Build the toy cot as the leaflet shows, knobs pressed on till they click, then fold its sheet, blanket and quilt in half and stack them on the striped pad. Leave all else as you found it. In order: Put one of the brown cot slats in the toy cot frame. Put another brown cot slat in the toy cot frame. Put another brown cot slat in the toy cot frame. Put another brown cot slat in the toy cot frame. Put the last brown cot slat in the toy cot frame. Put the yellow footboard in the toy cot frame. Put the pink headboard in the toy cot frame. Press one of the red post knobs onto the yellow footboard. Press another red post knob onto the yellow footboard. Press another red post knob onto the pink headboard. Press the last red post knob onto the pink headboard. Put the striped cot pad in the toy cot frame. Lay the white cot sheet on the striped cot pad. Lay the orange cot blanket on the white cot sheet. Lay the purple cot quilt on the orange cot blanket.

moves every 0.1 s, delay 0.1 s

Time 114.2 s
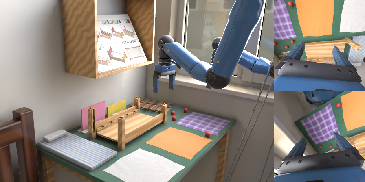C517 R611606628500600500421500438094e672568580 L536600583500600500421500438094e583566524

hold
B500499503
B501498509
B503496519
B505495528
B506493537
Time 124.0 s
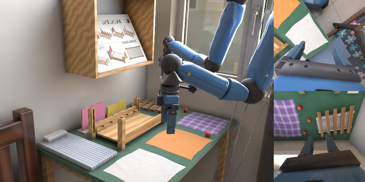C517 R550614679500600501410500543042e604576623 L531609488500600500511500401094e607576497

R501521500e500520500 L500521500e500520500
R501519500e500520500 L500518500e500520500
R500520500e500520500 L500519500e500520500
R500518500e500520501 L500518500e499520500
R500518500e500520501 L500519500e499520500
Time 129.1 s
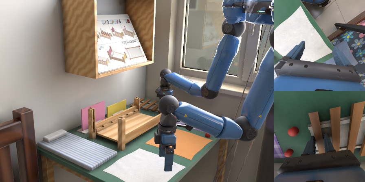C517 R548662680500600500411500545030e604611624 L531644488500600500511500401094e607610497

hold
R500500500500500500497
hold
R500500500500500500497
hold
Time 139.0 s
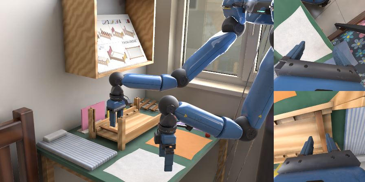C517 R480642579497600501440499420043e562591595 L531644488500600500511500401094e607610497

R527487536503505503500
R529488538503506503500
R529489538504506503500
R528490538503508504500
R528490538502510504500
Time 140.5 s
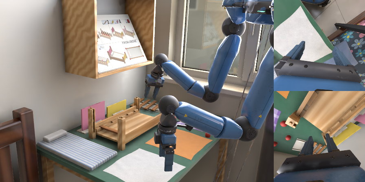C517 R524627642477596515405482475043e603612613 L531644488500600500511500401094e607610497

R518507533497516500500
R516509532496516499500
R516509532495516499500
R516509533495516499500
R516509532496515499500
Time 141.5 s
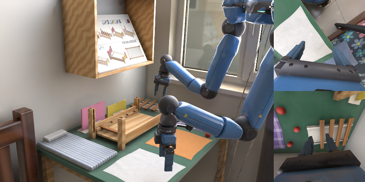C517 R539641679491599506408489537043e601610625 L531644488500600500511500401094e607610497

R496534518494507493500
R495533513496505494500
R497528507498503497500
R499523502499501499500
R500517500
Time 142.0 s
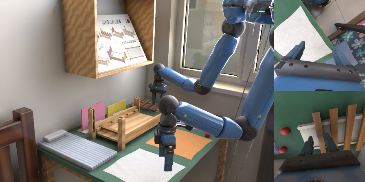C517 R537658685500600499411501545043e595607631 L531644488500600500511500401094e607610497

R500512500
R500506500
hold
hold
R500500499
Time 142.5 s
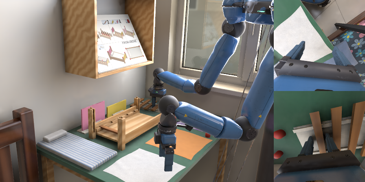C517 R537662685500600499411500545043e595607631 L531644488500600500511500401094e607610497

hold
hold
R500500500500500500497
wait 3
R500499500500500500497
R500499500500500500497
hold
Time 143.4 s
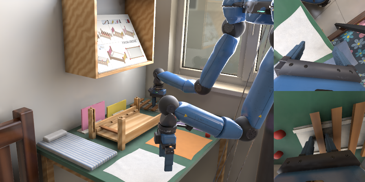C517 R537662685500600499411500545037e595607631 L531644488500600500511500401094e607610497

R501500500500500500497
hold
R500500500500500500497
hold
R500499500500500500497
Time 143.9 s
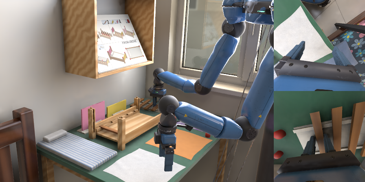C517 R537662685500600499411500545031e595607631 L531644488500600500511500401094e607610497

hold
R500500500500500500497
hold
R500500500500500500497
hold
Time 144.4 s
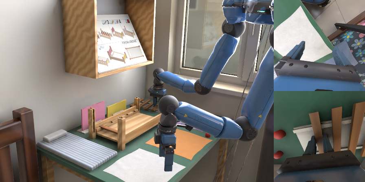C517 R537662685500600499411500545022e595607631 L531644488500600500511500401094e607610497

R500499500500500500497
hold
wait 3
R500493500501500501500
R500484500502500502500
R501478498503498503500
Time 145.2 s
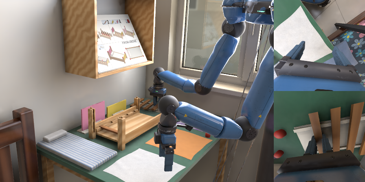C517 R537657685498600502410497544022e596607630 L531644488500600500511500401094e607610497

R502475495504495503500
R503472489505490504500
R503471485506486504500
R504472484506485504500
R504472483506485504500
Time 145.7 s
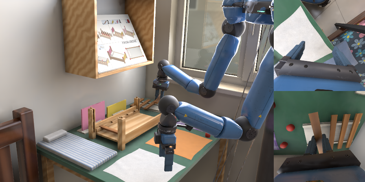C517 R539641678488599511404486522022e602610623 L531644488500600500511500401094e607610497

R503472483506485504500
R502473483506484504500
R499478482505484503500
R495484481504484501500
R490489480504484499500
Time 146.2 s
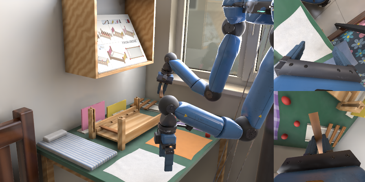C517 R539630669479597515402480493022e607612618 L531644488500600500511500401094e607610497

R486493479504484498500
R485495478504484498500
R485495478504484498500
R485494478504484498500
R485494478504484498500
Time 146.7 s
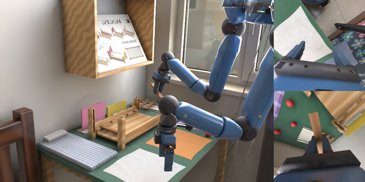C517 R531626657478596517409485462022e605612615 L531644488500600500511500401094e607610497

R485495478504484498500
R484495478504483498500
R483496477503484497500
R482498475503486497500
R480502470501488497500
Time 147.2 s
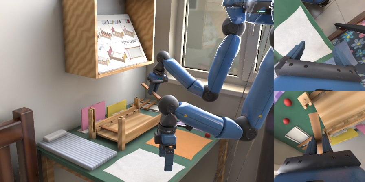C517 R521625642477596517425494434022e600611613 L531644488500600500511500401094e607610497

R477506466499490496500
R475509464498491495500
R474511462498492495500
R473511461498492495500
R473511461497493495500
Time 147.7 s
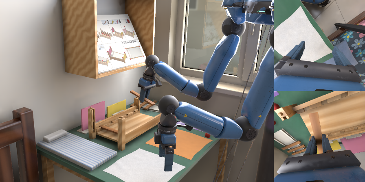C517 R509630623484598512436499423022e589608610 L531644488500600500511500401094e607610497

R473512461497495495500
R474512461496496495500
R474513461495497494500
R474515462495499494500
R476514465496500495500
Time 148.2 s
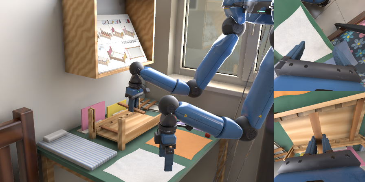C517 R495637600495600504441501419022e574601603 L531644488500600500511500401094e607610497

R480513470496500497500
R485513477497500498500
R489513483498500499500
R492512490
R495510494
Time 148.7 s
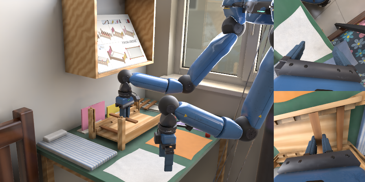C517 R487645588500600501441500419022e566595599 L531644488500600500511500401094e607610497

R497505497
hold
hold
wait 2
R500501500
R500503500
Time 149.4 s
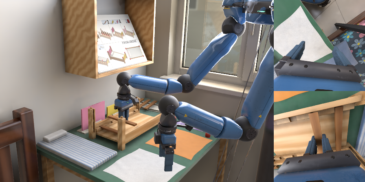C517 R486647587500600500441500419022e565595599 L531644488500600500511500401094e607610497

R500504500
R500505500
R500505500
R500505500
R501506500
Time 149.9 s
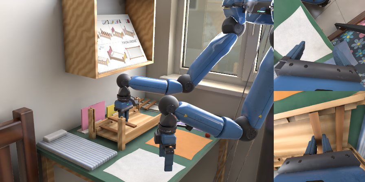C517 R486649587499600500441500419022e566595599 L531644488500600500511500401094e607610497

R500506500
R500506500
R500504500
R500504501
R500505501
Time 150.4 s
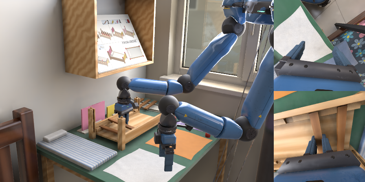C517 R486652587500600500441500419022e566595599 L531644488500600500511500401094e607610497

R500505500
R500504500
R500503500
R500502500
R500500500
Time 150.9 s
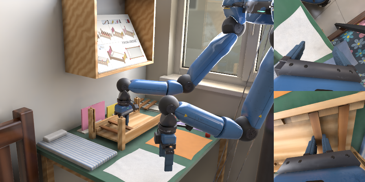C517 R486654587500600500441500419022e566595599 L531644488500600500511500401094e607610497

hold
hold
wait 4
R500500500500499500500
hold
hold
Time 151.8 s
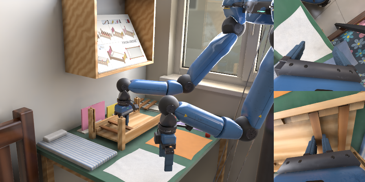C517 R486654587500600500442500418022e566595599 L531644488500600500511500401094e607610497

R499500500
R499501500
hold
R500502500
hold
hold
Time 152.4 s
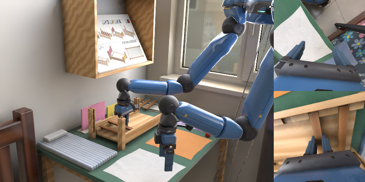C517 R486654587500600500442500418022e565595599 L531644488500600500511500401094e607610497

hold
hold
hold
R500500500500500500521
hold
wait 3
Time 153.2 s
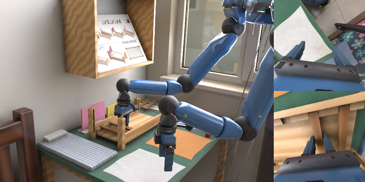C517 R486655587500600500442500418043e565595599 L531644488500600500511500401094e607610497

hold
hold
hold
R500493501
R500484501501500501500
R502477503502501502500
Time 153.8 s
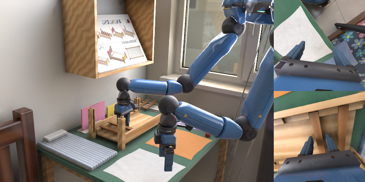C517 R486651587499600501442500418043e566595599 L531644488500600500511500401094e607610497

R505473506502502503500
R512474517503504504500
R520477527504506504500
R525480533504507504500
R527483536504508504500
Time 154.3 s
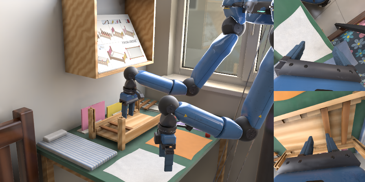C517 R494638598492599506435499424043e575602602 L531644488500600500511500401094e607610497

R527485536503510504500
R526487535502512505500
R525490535501514505500
R525492536500515505500
R525492536500515505500
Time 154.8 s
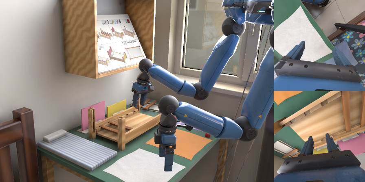C517 R508631619484598512420494441043e589608608 L531644488500600500511500401094e607610497

R525492535500516505500
R525493535499516506500
R524493535499515506500
R523495535499516504500
R522498535499516503500
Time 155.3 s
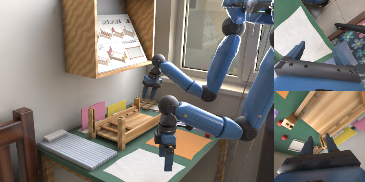C517 R522627641478596515406483471043e600611612 L531644488500600500511500401094e607610497

R521503536498516502500
R519507536497516501500
R517509537496516500500
R517511537495516499500
R517512536495516499500
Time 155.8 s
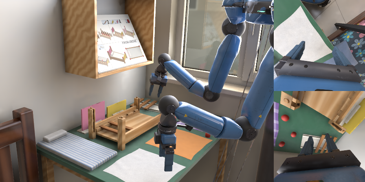C517 R531632661482597514402481503043e603612617 L531644488500600500511500401094e607610497

R517511536495515499500
R517511536495515499500
R515512535496516499500
R508515533496514498500
R500519530495512497500
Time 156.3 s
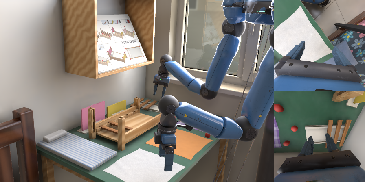C517 R538640681488599508406486532043e601610624 L531644488500600500511500401094e607610497

R490523526495510495500
R481527521495508494500
R477527517496506494500
R478526513496505495500
R484524507
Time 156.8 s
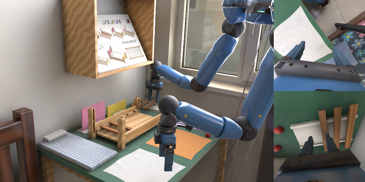C517 R528653691499600501410499544043e588602637 L531644488500600500511500401094e607610497

R491521503499500499500
R496516501
R499511500
R500506499
R500502499
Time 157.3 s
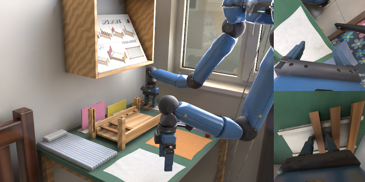C517 R526661691500600500410500545043e585601638 L531644488500600500511500401094e607610497

hold
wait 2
R500500500500500500497
hold
hold
R500499500500500500497
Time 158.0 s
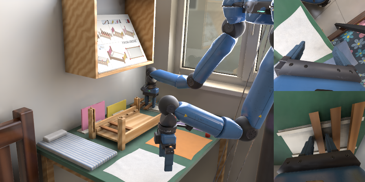C517 R526662691500600500410500544040e586601638 L531644488500600500511500401094e607610497

hold
R500500500500500500497
hold
R500500500500500500497
hold
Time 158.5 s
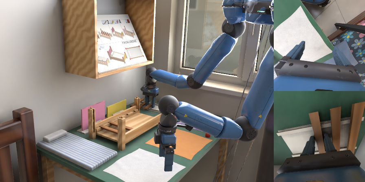C517 R526662691500600500410500544031e586601638 L531644488500600500511500401094e607610497

R501499500500500500497
hold
R500500500500500500497
hold
R500500500500500500497
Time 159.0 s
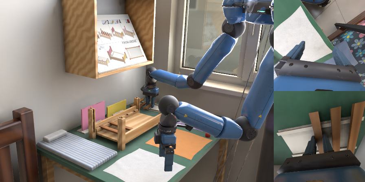C517 R526662691500600500410500544022e586601638 L531644488500600500511500401094e607610497

hold
R500499500500500500497
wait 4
R500493500
R501485499501500501500
R506479497502498502500
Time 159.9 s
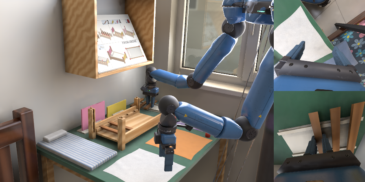C517 R526658691499600500410499544022e586601638 L531644488500600500511500401094e607610497

R513476493503496504500
R521473487505494505500
R526472483506492506500
R524473481506490506500
R518475480506489504500
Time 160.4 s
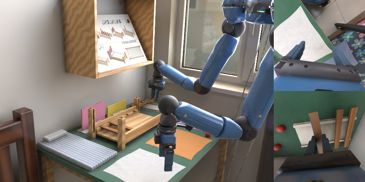C517 R536645685489599508407487534022e600609627 L531644488500600500511500401094e607610497

R510478480505487503500
R503481479505486502500
R499482478506485501500
R497482478506485501500
R495483478505485501500
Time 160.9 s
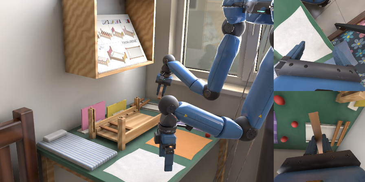C517 R539633674481597515402480507022e606612618 L531644488500600500511500401094e607610497

R494484478504484501500
R492488479504484500500
R489491480504485498500
R487494480504484497500
R486496480504484498500
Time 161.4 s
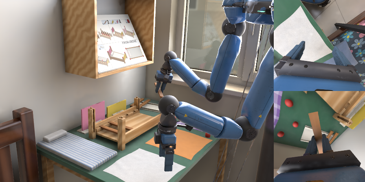C517 R535626662477596517405481475022e606612615 L531644488500600500511500401094e607610497

R485496480504484498500
R485496480503485497500
R486496480503485497500
R486497480503484497500
R484498478503485497500
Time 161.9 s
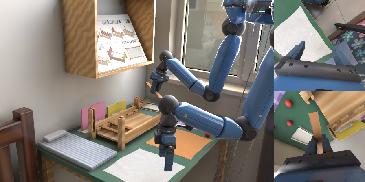C517 R526624649476596517418490444022e603612614 L531644488500600500511500401094e607610497

R483499476503486497500
R481502472501488496500
R478505468499490496500
R475508465499492496500
R475510463498493495500
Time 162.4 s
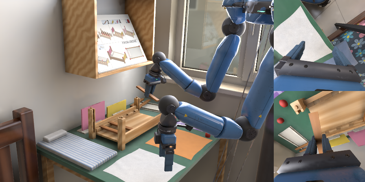C517 R517626634480597514431496428022e595610612 L531644488500600500511500401094e607610497

R475510462497493495500
R475510462497493495500
R475512463497494495500
R477515465497495495500
R481519470496497494500
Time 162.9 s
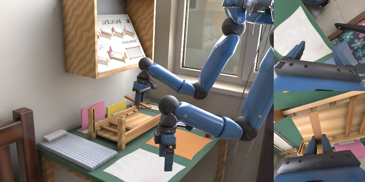C517 R502634611490599508441500420022e582605607 L531644488500600500511500401094e607610497

R484522475495498494500
R488521482495499495500
R493518488496500496500
R497514494497500498500
R500511499498500499500
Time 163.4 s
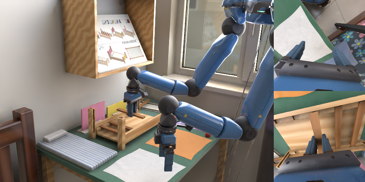C517 R496645601499600501442500418022e575602605 L531644488500600500511500401094e607610497

R500506501
R500502500
hold
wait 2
R500500500
R500503500
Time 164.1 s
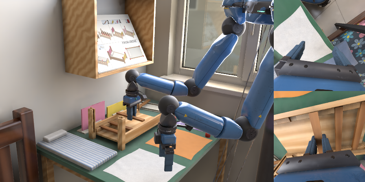C517 R496646602500600500442500419022e575602605 L531644488500600500511500401094e607610497

R500505500
R500505500
R501505500
R501505500500499500500
R500506500
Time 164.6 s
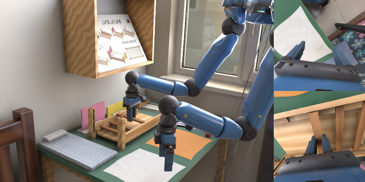C517 R496649601500600500442500418022e576602605 L531644488500600500511500401094e607610497

R500505500
R500505500
R500506500
R500505500
R500504500
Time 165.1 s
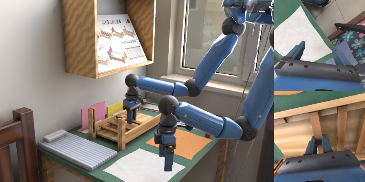C517 R496652601500600500443500418022e576602605 L531644488500600500511500401094e607610497

R500504500
R501504500
R501503500
R500503500
hold
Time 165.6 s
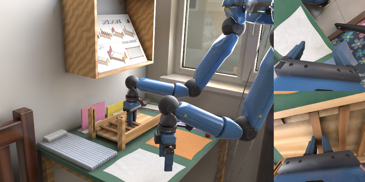C517 R496654601500600500443500418022e576602605 L531644488500600500511500401094e607610497

hold
hold
hold
R500500500500500500521
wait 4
R500500500
